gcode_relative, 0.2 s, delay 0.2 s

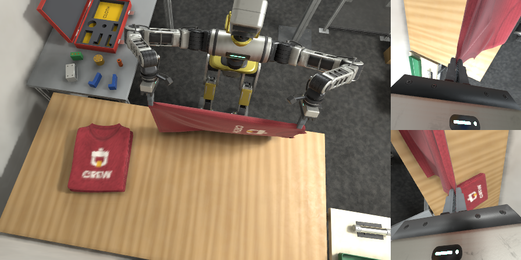R 447 -343 1113, 41 1 -91, 91 1 41, 4. L 439 295 1113, 41 0 -91, -91 -1 -41, 4. Base. Camera 926 -69 2104, -36 -6 -93, -18 98 1

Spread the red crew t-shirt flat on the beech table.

T1 G91 G1 X18.1 Y-0.4 Z-15.5 A0.1 B2.9 C-0.1 S1.7
T2 G91 G1 X17.4 Y-0.5 Z-15.5 A0.0 B2.4 C0.0 S2.2
